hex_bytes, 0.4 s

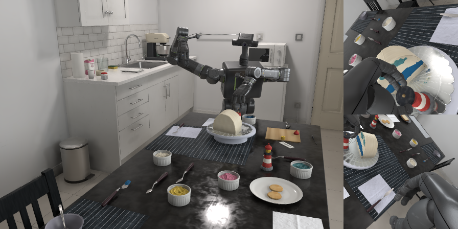R 88 269 1999, 0 100 0, 3 0 -100, 27, tips 15 26 125, 24 68 125, 6 68 125, -10 40 66, -21 39 59. L 382 490 1717, 0 100 0, 77 0 63, 32, tips 15 -21 124, 23 -68 125, 6 -69 126, -10 -43 56, -22 -42 51. Base. Camera 664, 0 29 96, 100 2 0

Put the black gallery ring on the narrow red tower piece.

800800800800800800B7D8008008008008008008008008008008008008008008007FD7F58C3800800800AAB7F488C8158017BB8087F97AB815800800800800800800800800800
